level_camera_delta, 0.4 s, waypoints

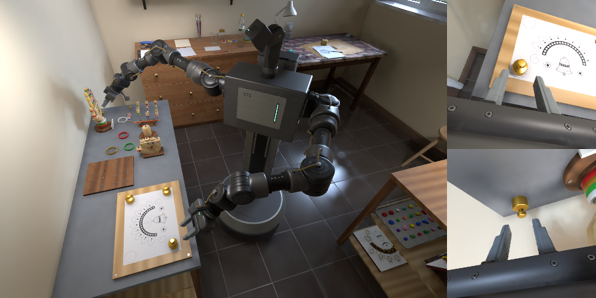R -739 798 1215, -70 71 -8, 11 0 -99, 36. L -128 781 372, -67 71 -21, -30 0 95, 42. Base. Camera 883, 1 70 71, 100 -1 0

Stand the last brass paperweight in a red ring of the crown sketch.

R457544495500500500500 L499500500 B500500500
